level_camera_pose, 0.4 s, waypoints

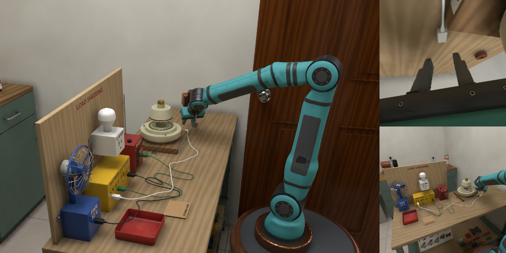R 16 733 1728, -21 76 61, -95 0 -32, 36. Camera 792, 1 40 92, 100 -3 0
R504683682479576561405500468036

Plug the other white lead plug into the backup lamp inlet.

R504693682479577561405500467036
